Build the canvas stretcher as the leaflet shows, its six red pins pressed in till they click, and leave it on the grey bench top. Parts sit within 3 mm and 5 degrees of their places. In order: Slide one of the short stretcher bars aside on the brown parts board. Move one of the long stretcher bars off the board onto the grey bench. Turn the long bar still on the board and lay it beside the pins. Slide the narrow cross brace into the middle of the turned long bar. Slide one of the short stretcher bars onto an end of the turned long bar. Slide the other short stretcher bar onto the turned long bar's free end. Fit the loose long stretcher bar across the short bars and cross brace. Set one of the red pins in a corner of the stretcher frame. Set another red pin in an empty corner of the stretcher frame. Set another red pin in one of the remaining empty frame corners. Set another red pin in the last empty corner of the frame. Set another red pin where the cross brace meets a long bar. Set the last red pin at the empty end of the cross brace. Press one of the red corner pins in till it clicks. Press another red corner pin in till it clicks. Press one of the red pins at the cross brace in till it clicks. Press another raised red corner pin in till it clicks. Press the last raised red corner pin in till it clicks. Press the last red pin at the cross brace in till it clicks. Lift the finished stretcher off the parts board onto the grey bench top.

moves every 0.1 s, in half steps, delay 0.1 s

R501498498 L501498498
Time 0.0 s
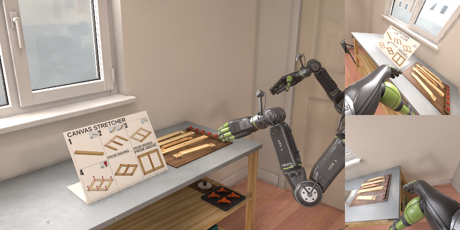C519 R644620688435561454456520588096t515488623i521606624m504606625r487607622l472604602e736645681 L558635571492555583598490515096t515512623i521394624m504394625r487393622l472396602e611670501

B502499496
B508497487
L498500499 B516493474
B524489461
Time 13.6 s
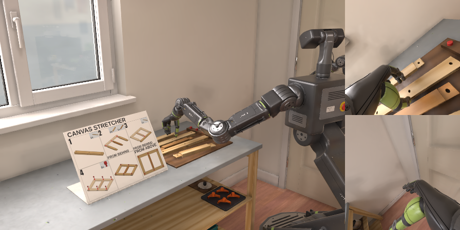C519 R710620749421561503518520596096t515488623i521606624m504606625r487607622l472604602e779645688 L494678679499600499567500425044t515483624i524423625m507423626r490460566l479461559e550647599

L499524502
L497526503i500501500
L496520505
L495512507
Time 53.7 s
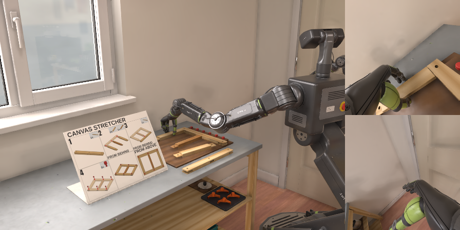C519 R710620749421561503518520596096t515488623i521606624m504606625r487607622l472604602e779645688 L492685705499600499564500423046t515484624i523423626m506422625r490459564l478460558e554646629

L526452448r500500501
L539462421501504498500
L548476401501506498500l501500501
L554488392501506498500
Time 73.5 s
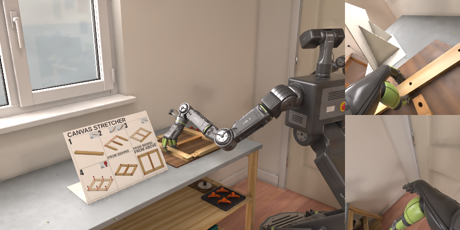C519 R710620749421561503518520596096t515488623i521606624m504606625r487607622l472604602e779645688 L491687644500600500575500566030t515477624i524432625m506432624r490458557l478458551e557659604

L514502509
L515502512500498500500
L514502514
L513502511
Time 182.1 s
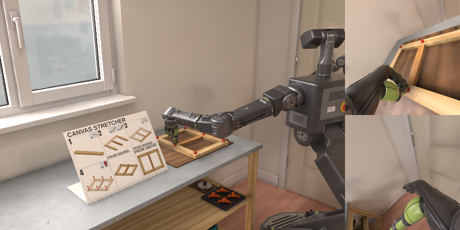C519 R711620748420561503518520596096t515488623i521606624m504606625r487607622l472604602e779645688 L497680657499600508494508400000t516454622i524449626m506451624r490458557l478459552e547632579

hold
hold
L503504499
hold
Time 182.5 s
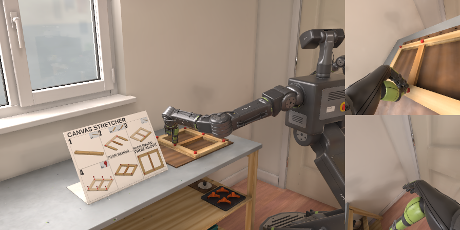C519 R710620749421561503518520596096t515488623i521606624m504606625r487607622l472604602e779645688 L497680657499600507494507400000t516455623i525449626m506451625r490457556l478458551e547632579

hold
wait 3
R500494500 L500500500
R500482500e500482500 L500486500e500482500
R500466500e500466500 L500468500e501464498
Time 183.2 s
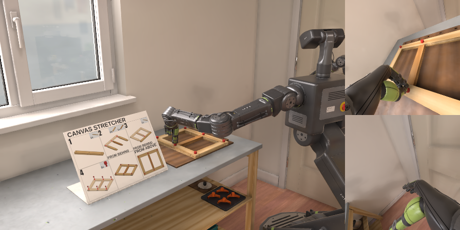C519 R710619748420561503518520596096t515488623i521606624m504606625r487607622l472604602e779643688 L497680657499600507494507400000t516455623i525449626m506451625r490457556l478458551e547630579

R502452501e501454503 L500450500e501454498
R502450501e503452503 L502448501e501456498
R502456501e502456501 L502454501e501460498
R502462501e500462500 L502460501e500462500
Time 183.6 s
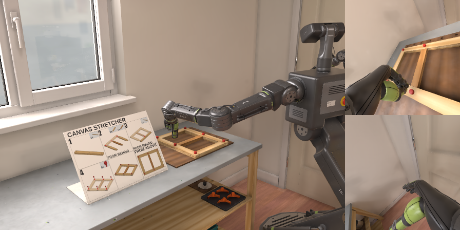C519 R710611748421561503518520596096t515488623i521606624m504606625r487607622l472604602e780636688 L497672657499600507494507400000t516455623i525449626m506451625r490457556l478458551e547623579

R500468500e499468497 L502466501e502466501
R500478500e496480494 L500478500e502472501
R502492501 Lt500494498i498505498m499503498r499499498l500500499e502488501
Lt499500500i499503499m500501499r499499499
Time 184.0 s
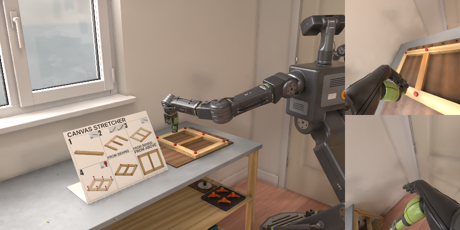C519 R710604749421561503518520596096t515488623i521606624m504606625r487607622l472604602e779629688 L497665657499600507494507400000t516455623i525449626m506451625r490457556l478458551e547615579

Lt500501500i499502499m499500500r500501501l501501501
Lr500501503l501501503
Lr500501502l500501501
L507498505500494500500t500503500i500499500m500497500r500501502l500500501
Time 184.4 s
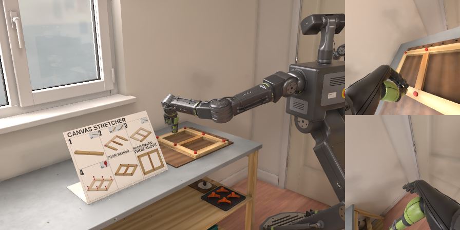C519 R710604749421561503518520596096t515488623i521606624m504606625r487607622l472604602e779629688 L497665657499600507494507400000t516456623i524449626m505450625r490458557l478459552e547615579

L515502512498486499500t500512501i502490501m500488501r500500502l500500503
L530510522496472500500t500521501i502480501m501479501r500502507l501502505
L544516536496456500500t500521501i501478501m501479501l501502506
L552520543496448499500i499486499
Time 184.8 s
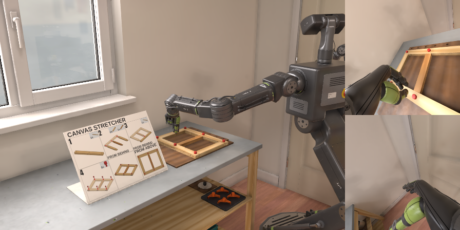C519 R710604749421561503518520596096t515488623i521606624m504606625r487607622l472604602e779629688 L500666659499600505505505400011t516466624i526440626m505440626r490459560l478460555e547613576

L554522544496448499500i498494499r500500502
L552524543496450499500t499502500i498500499m500499499r500500502l500500501
L549530544496450499500r500500501
L545532540498452499500
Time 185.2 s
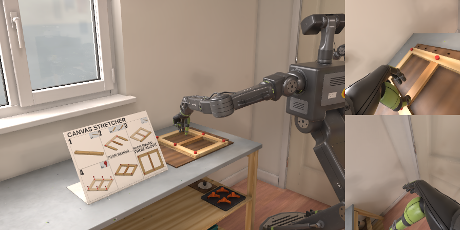C519 R710604749421561503518520596096t515488623i521606624m504606625r487607622l472604602e779629688 L511671668498600501541502409038t515480624i524426626m506426626r490460565l479461559e547610576

L531524531498462499500
L518514520500476500500
L509506510
hold
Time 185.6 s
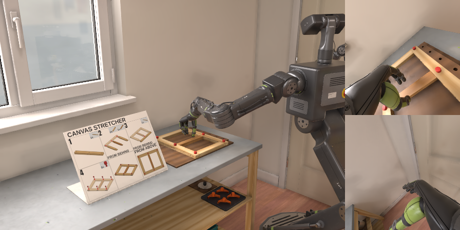C519 R710604749421561503518520596096t515488623i521606624m504606625r487607622l472604602e779629688 L518677675499600500564500424038t515480624i524427626m506427625r490460566l478461559e549624582

hold
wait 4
L499498497
hold
hold
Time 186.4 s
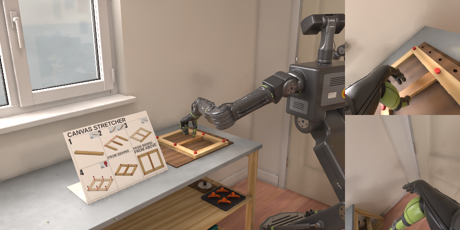C519 R710604749421561503518520596096t515488623i521606624m504606625r487607622l472604602e779629688 L519678676499600500565501424038t515480624i524427626m506427625r490460566l478461559e549624582

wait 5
L502498501
L504498501 B500501500
L506498502 B499502501
L505498504 B499503501
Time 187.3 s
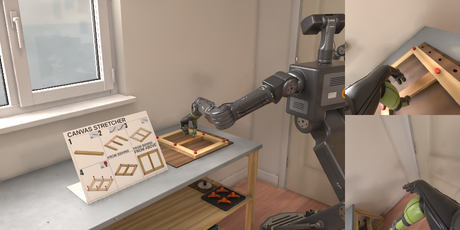C519 R710604749421561503518520596096t515488623i521606624m504606625r487607622l472604602e779629688 L519677676499600500565501424038t515480624i524427626m506427625r490460566l478461559e549624582

R499498497 L505498504 B499503501
L505498504 B499504500
L508500507 B499504501
L510500508 B499504501
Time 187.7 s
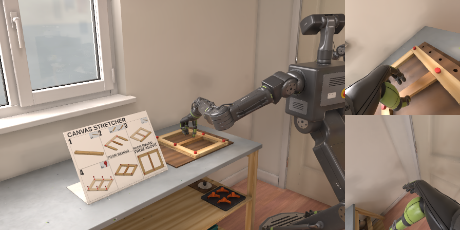C519 R709604748421561502518520596096t515488623i521606624m504606625r487607622l472604602e778629687 L519677675499600500565501424038t515480624i524427626m506427625r490460566l478461559e548625582

L510500508 B499505501
L511496511 B499506501
L511496511 B498507502
L511500511 B498507502
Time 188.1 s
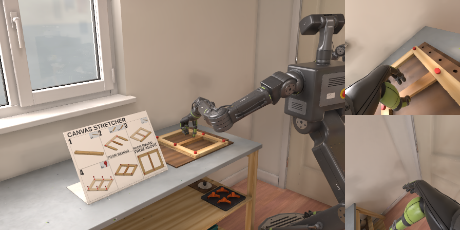C519 R706604746421561502518520596096t515488623i521606624m504606625r487607622l472604602e776629686 L519677676499600500565501424038t515480624i524427626m506427625r490460566l478461559e547627582

L513500511 B498507502
L517498513500502500500 B498508501
L516498515 B498508502
L516498515 B498509502
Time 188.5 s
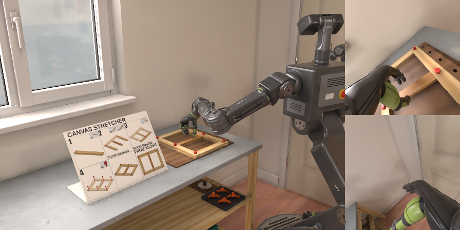C519 R703604744421561502517520596096t515488623i521606624m504606625r487607622l472604602e772629684 L519678675499600500565500424038t515480624i524427626m506427625r490460566l478461559e545630581

L515498516 B497509502
L517498517 B497510502
L520498516500502500500 B497510503
L521496519 B498511503
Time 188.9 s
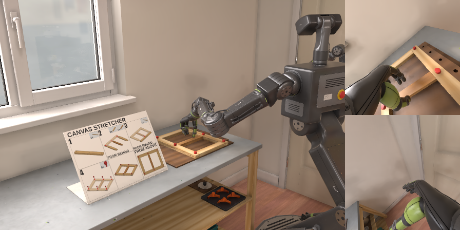C519 R699604742420561501517520597096t515488623i521606624m504606625r487607622l472604602e770629682 L519678675499600500566500425038t515480624i524427626m506427625r490460566l478461559e543632581

L521500519 B497512502
L520500520 B497512502
L523498519500502500500 B497512503
L525496520 B497512503
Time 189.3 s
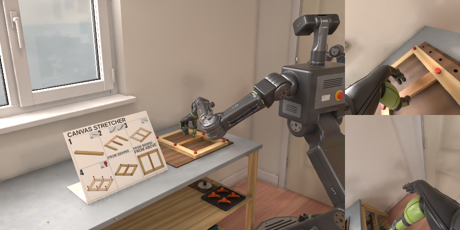C519 R694604739421561501516520597096t515488623i521606624m504606625r487607622l472604602e765629680 L519678675499600499566500425038t515480624i524427626m506427625r490460566l478461559e540635581

L524498522 B496513503
L524500522 B496513503
L524498522500502500500 B497514503
L526498523 B497514503
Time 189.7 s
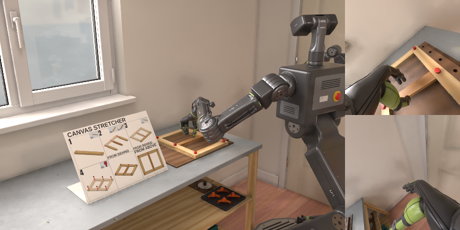C519 R688604735420561500515520597096t515488623i521606624m504606625r487607622l472604602e760629677 L519678675499600499566500425038t515480624i524427626m506427625r490460566l478461559e538638581

L527498525 B496515504
L527498525 B496515504
L527498525500502500500 B496515503
L527498525 B496515503
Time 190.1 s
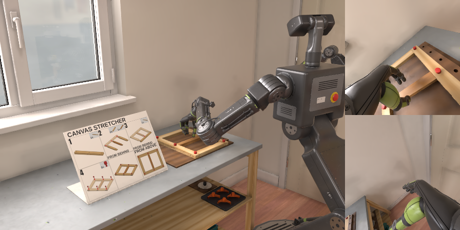C519 R682604731421561499514520597096t515488623i521606624m504606625r487607622l472604602e754629674 L519678675499600499566500425038t515480624i524427626m506427625r490460566l478461559e535641581

L527498525 B496515504
L529498526502502501500 B496516504
L531498527 B496516504
L529498526500502500500 B496516504
